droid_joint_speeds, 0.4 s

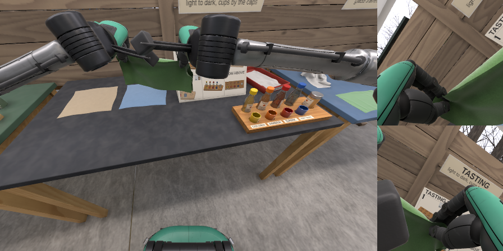R joints 107 35 -84 122 28 -80 89, 546 17 304, 59 19 -78, 79 4 61, 0, tips 19 41 125, 24 52 126, 6 46 125, -11 43 56, -22 42 51. L joints 90 56 -67 125 20 -85 57, 583 202 307, 61 29 -74, -78 6 -62, 0, tips 16 -40 125, 22 -52 126, 6 -48 126, -10 -42 56, -22 -42 51. Torso joints 219. Base. Head 0 38. Camera 153 0 448, 68 0 -73, 0 -100 0

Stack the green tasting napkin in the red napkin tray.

[0.00, 0.00, 0.00, 0.00, 0.00, 0.00, 0.00, 1.00, 0.000, 0.000, 0.000, 0.000, 0.000, 0.000, 0.000, 0.000, 0.000, 0.000, 0.000, 0.000, 0.000, 0.000, 0.000, 0.00, 0.00, 0.00, 0.00, 0.00, 0.00, 0.00, 1.00, 0.000, 0.000, 0.000, 0.000, 0.000, 0.000, 0.000, 0.000, 0.000, 0.000, 0.000, 0.000, 0.000, 0.000, 0.000, 0.000, 0.142, -0.290, -0.138, 0.00, 0.00]
